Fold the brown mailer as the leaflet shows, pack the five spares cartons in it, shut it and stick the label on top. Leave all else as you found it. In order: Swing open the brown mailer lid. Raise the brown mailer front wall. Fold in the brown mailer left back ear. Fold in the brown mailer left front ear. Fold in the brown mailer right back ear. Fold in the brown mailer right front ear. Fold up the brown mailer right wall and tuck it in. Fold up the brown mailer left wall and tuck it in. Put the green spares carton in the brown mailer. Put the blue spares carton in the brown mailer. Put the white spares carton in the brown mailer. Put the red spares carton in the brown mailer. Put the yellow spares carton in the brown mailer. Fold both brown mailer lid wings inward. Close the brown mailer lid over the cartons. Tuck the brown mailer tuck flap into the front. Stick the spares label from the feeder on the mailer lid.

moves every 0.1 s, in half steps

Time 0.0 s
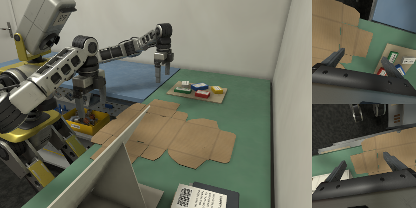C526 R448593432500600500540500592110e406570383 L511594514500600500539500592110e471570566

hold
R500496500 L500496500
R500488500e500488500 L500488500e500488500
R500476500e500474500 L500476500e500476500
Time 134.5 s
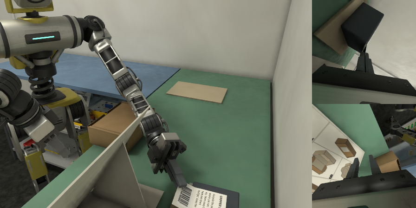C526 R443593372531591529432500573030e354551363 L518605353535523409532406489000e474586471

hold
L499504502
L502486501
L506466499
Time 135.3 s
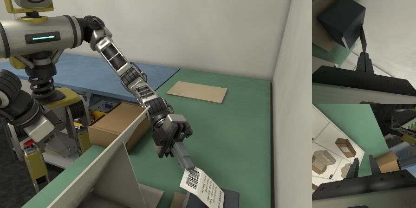C526 R443593372531591529432500573030e354551363 L522588352535524409533406488000e480581471

L526430518
L525448549502500504500e532500542
L523470586501502503500
L514488614499504502500
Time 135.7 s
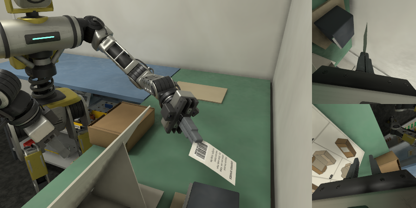C526 R443593372531591529432500573030e354551363 L527579365534526409535407487000e487580479

L491500630500512500500
L465504631500520500500
L444508624500524500500
L429510614500524500500
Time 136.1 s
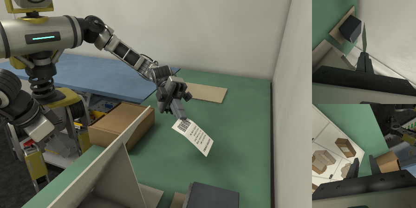C526 R443593372531591529432500573030e354551363 L518579392521526406533407482000e494582510

L404512594500526500500
L382516576499526502500
L370518566499526502500e482494580
L368518564500526500500e479492573
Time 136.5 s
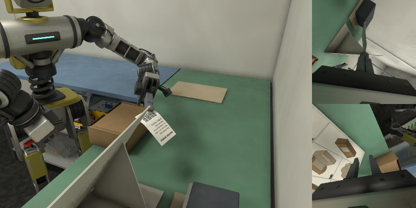C526 R443593372531591529432500573030e354551363 L494583409504526404529407476000e492579531

L370516566500528500500e479488568
L378516561500526500500e481486560
L422510539497516501500
L471504514
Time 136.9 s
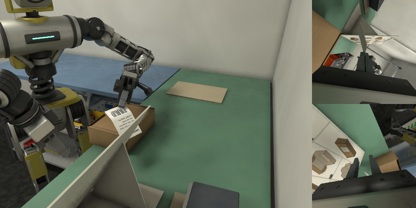C526 R443593372531591529432500573030e354551363 L473585419491525404526407473000e488577543

hold
hold
B499500501
B496500509
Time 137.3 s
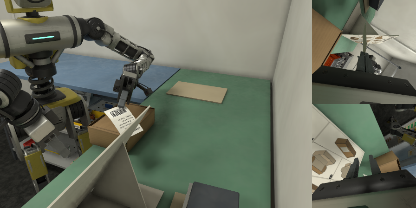C526 R443593372531591529432500573030e354551363 L473585419490525404526407473000e488577543

B491500524
R501498503 B485499541
R502498504 L501498503 B480499555
L501498503 B476499564
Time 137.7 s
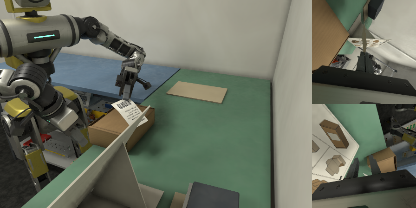C526 R452593386527591533422500563030e364551365 L476585436503525403529407477000e477577558

B474499568
B475498566
R500500500 B478498559
B483499548
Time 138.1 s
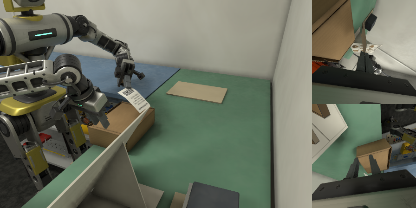C526 R461593408520591537412500548030e379551370 L476585462521525406533407483000e453577582

B488500533
R499500497 B494500516
R498500496 L501502496
L499502494
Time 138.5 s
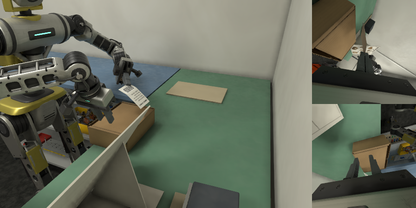C526 R463593412518591538410500544030e384551373 L475585467525525407534407484000e444577588

hold
hold
L488504479
L477510455500498500500
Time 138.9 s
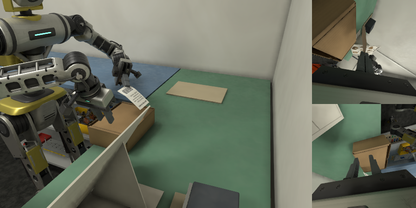C526 R463593413519591538410500544030e383551372 L473586464525525407534407484000e444580586

L473510445500496500500
L474512450
L481518468
L490526483
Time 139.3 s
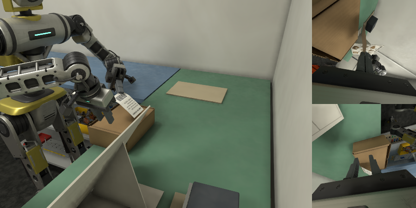C526 R463593412518591538410500544030e383551372 L469589455527525407534407485000e440592575

L495528494
R504502508 L498526499
R523510545500498500500 L493528503
R542518587 L488534506
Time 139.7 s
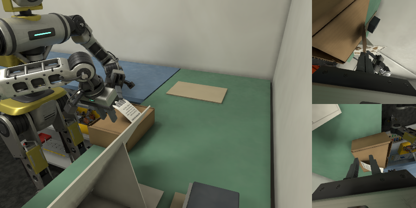C526 R466594419518591538410500543030e386551374 L467595455527525407534407485000e438594575

R552522608500498500500 L484538509
R552524608500498500500 L484540509
R544536591e562512550 L487536505
R535546573 L492532504
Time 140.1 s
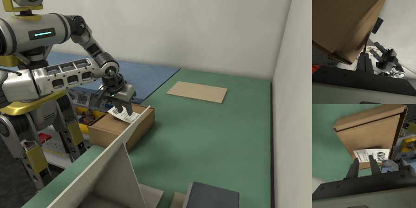C526 R476601440517591538409499542030e401555385 L465603456527525407534407485000e433595577

R521544546 L496520502
R511538527 L497512501
R505530511
R502524501
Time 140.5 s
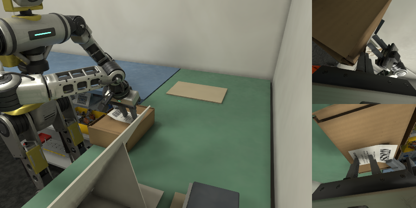C526 R478608445518591539409500542030e405558390 L464606456527525407534407484000e431595577

R500514500
R498510499498498499500
hold
hold
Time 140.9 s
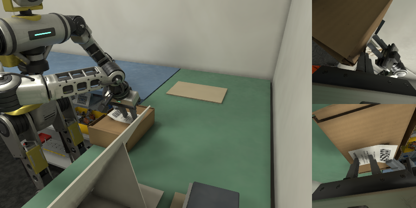C526 R478608445518590539409500541030e405559390 L464606456527526407534407484000e431595577

L500500500500500500500
hold
hold
R501510498
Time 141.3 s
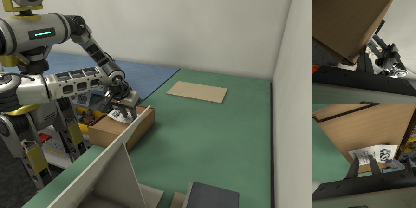C526 R478608445518590539409500541030e405559390 L464606456527526407534407484000e431595577

L500500500500500500500
hold
hold
hold
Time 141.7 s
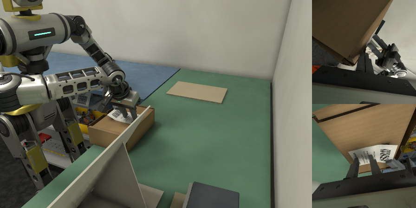C526 R478608445518590539409500541030e405559390 L464606456527526407534407484000e431595577

L500500500500500500514
L500500500500500500510
hold
hold
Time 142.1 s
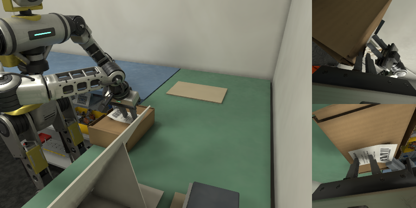C526 R478608445518590539409500541030e405559390 L464606456527526407534407484010e431596577

hold
L500504500500500500500e509494504
Le523484506
L503502499e532478507
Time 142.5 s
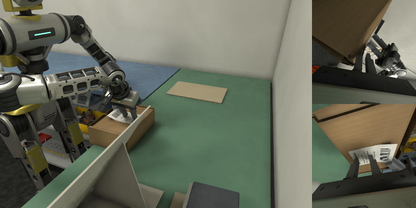C526 R478608445518590539409500541030e405559390 L464606456527525407534407484010e433594578

Le534476507
L503502499500500500500e534476507
Le533476506
Le532476503
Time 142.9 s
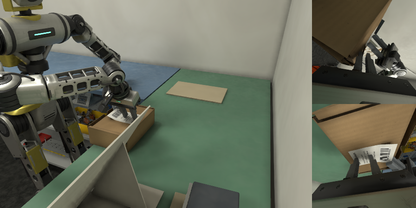C526 R478608445518590539409500541030e405559390 L464606456527525407534407485010e440589579

L493500500506488499500e506502495
L478498500513466495500
L470494501517450493500
L473488501522444493500
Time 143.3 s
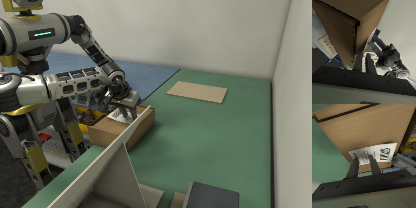C526 R478608445518590539409500541030e405559390 L460605456551532420534407484010e433597574

R499510497498500499500 L485484497527440497500
R499510497496500495500 L497478491530436499500
R499510497496500492500 L513482485529444503500
R499510497496500492500 L530494477524460507500
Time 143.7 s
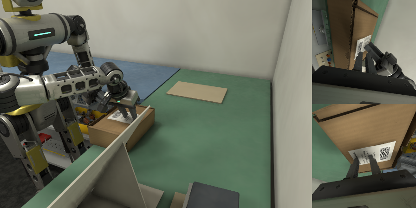C526 R478608445521590538409504541030e405559389 L460601454577545455541411481010e418611546

R499512497496500492500 L535510478517476507500
L525522485509488504500
R499512497 L509530494503496502500
L500528500
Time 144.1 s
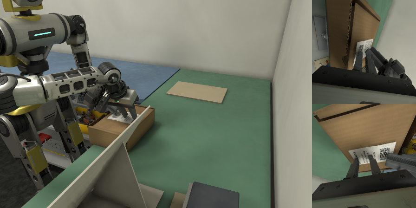C526 R478608445524590537409507541030e403559388 L464606452579550464545413479010e417611535

L495522504
hold
L497512501
hold
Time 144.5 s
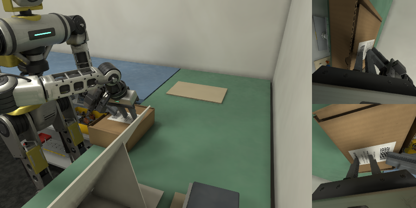C526 R478608445524590537409507541030e403559388 L464607452580548463544412480009e416611537

hold
R501472498 L497470501
R499438497 L497438501e515494464
R501442498 L500444500
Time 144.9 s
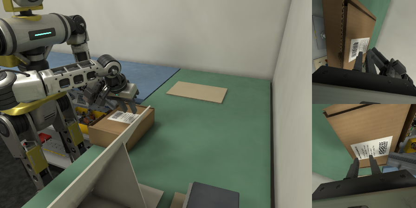C526 R478602445523590536409507541030e404556388 L464601452579549464545413480010e418611534

L500480500
R500500500
hold
R496496495500500500540 L504494508499498497540
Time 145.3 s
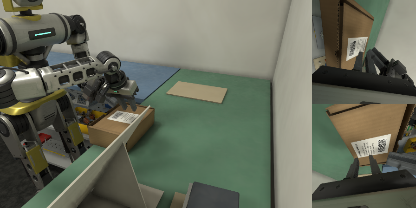C526 R478599445524590536409507541030e404555387 L464598452579549464545413480010e418610532

R478482468 L529466542495482482540
R458464437 L557436583491466464540
R447454422 L567418604487460455527
R445452421 L562420601488460458500
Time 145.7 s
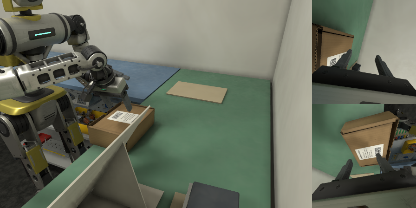C526 R470592432524590536409508541070e395553379 L475584469595525481525403494069e421610539

R447454422e437470457 L539450563492474473500
R451458427 L514482522
R467474456
R489490485 L500500500
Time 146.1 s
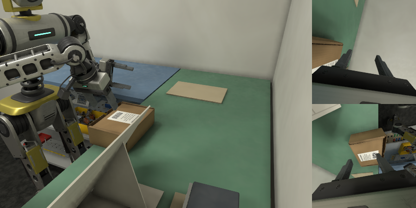C526 R461584420524590536409508541070e383548372 L478580474598517488517402498069e423610541

hold
hold
hold
hold
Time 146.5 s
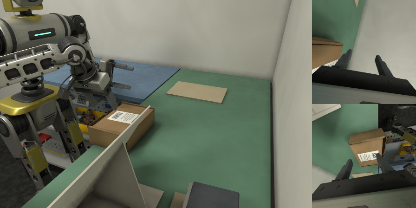C526 R461584420524590536409507541070e383548372 L478580474598517488517402498069e423610541

hold
hold
hold
hold
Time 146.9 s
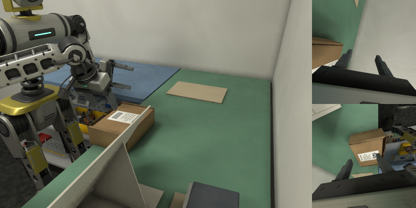C526 R461584420524590536409507541070e383548372 L478580474598517488517402498069e423610541

done
